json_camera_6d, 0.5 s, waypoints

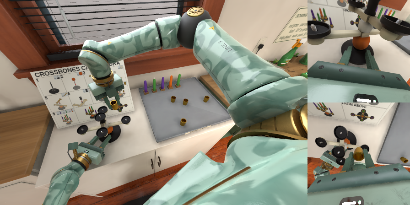R -174 6 490, 0 68 74, 79 -45 42, 29. L -244 168 557, 27 -48 84, 96 21 -19, 41. Base. Head -37 48. Camera 552, 0 -67 -74
{"right": {"position": [-0.174, 0.006, 0.490], "rotation": [-0.618, -0.580, 0.530, 0.786, -0.454, 0.419], "gripper": 0.029}, "left": {"position": [-0.244, 0.168, 0.557], "rotation": [0.083, -0.854, -0.514, 0.958, 0.210, -0.194], "gripper": 0.041}, "base": [0.000, 0.000, 0.000], "head": [-0.639, 0.833]}

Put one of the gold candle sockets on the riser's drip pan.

{"right": {"position": [-0.246, 0.015, 0.458], "rotation": [-0.801, -0.444, 0.402, 0.599, -0.585, 0.547], "gripper": 0.023}, "left": {"position": [-0.243, 0.174, 0.564], "rotation": [0.092, -0.865, -0.494, 0.958, 0.213, -0.193], "gripper": 0.040}, "base": [0.000, 0.000, 0.000], "head": [-0.638, 0.834]}
